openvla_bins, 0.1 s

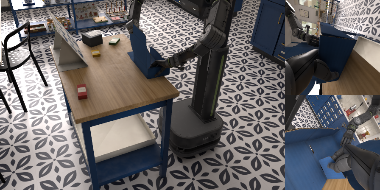R -15 -268 1768, -12 90 42, 64 40 -66, 0, tips 13 36 104, 17 46 106, 3 43 104, -11 39 101, -24 41 92. L 77 -132 1620, -60 73 32, 40 62 -68, 14, tips 12 -26 105, 17 -52 105, 3 -52 105, -11 -52 102, -23 -54 92. Base. Camera 1651, 0 -81 -59

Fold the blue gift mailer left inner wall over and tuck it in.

128 128 128 128 128 128 1 130 114 135 129 140 134 128 130 129 127 130 130 128 128 128 128 124 125 124 126 126 92 128 134 127 128 124 128 128 124 128 128 125 128 128 125 128 128 128 128
